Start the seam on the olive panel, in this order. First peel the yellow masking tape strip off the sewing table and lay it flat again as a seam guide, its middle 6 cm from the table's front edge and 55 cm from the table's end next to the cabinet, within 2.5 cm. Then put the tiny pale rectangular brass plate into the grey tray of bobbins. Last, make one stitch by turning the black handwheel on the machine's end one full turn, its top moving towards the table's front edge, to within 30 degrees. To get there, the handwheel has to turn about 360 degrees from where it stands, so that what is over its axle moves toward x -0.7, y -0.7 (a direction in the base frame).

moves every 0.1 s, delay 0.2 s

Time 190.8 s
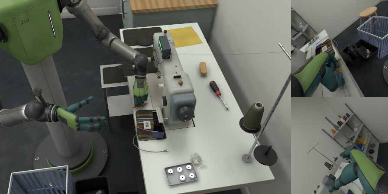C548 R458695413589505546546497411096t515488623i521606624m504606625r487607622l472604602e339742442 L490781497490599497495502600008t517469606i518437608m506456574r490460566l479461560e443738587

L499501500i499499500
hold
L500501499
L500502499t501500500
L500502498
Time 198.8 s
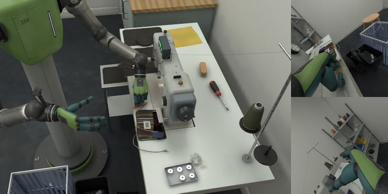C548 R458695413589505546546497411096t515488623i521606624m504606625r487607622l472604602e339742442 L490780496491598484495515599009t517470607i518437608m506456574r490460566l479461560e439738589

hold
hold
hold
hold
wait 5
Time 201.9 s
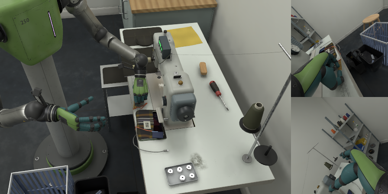C548 R458695413589505546546497411096t515488623i521606624m504606625r487607622l472604602e339742442 L490779495491598484495516599003t518464605i518437608m506456574r490460566l479461560e439738588

hold
Lt500503501
hold
Lt500501500
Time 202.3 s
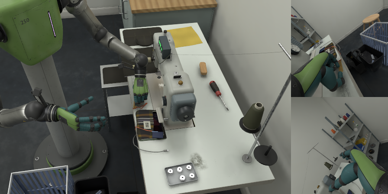C548 R458695413589505546546497412096t515488623i521606624m504606625r487607622l472604602e339742442 L490779495491598484495516599007t518468606i518437608m506456574r490460566l479461560e440738588

hold
hold
hold
hold
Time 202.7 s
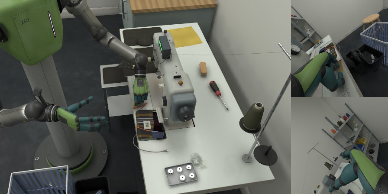C548 R458695413589505546546497412096t515488623i521606624m504606625r487607622l472604602e339742442 L490779495491598484495516599008t518469606i518437608m506456574r490460566l479461560e440738588

hold
hold
hold
hold
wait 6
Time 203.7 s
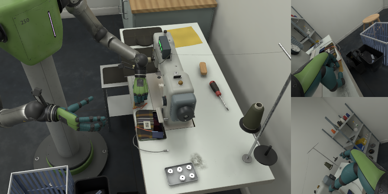C548 R458695413589505546546497412096t515488623i521606624m504606625r487607622l472604602e339742442 L490779495491598484495516599008t518469606i518437608m506456574r490460566l479461560e440738588

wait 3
L500500502
L499500504
L499500504503500500500
L500501503506500500500
L500501501508500500500
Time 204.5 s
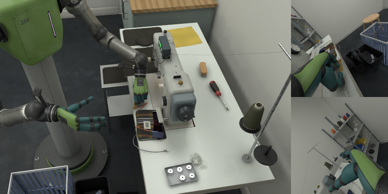C548 R458695413589505546546497411096t515488623i521606624m504606625r487607622l472604602e339742442 L490779496491598484495515599008t518469606i518437608m506456574r490460566l479461560e439738589

L500500500510500501500
L500500500507500501500
hold
hold
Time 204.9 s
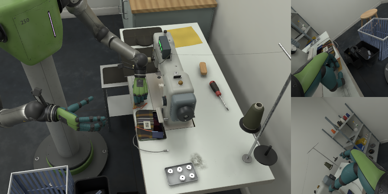C548 R458695413589505546546497411096t515488623i521606624m504606625r487607622l472604602e339742442 L490780497490599496495504600008t518469606i518437608m506456574r490460566l479461560e443737588

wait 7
L500501500
hold
L500502500
L500502499
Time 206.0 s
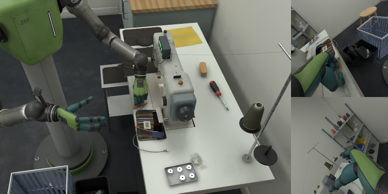C548 R458695413589505546546497411096t515488623i521606624m504606625r487607622l472604602e339742442 L490780497490599498495502600008t518469606i518437608m506456574r490460566l479461560e443737588

L500502498
L500501498
L500502498
Li500499500
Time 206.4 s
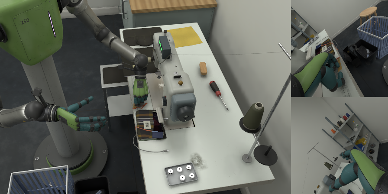C548 R458695413589505546546497411096t515488623i521606624m504606625r487607622l472604602e339742442 L490781497490599498495502600008t518469606i518437608m506456574r490460566l479461560e443737587

L500501498
L500501498i500499501
L500501498t500500501
L500501498
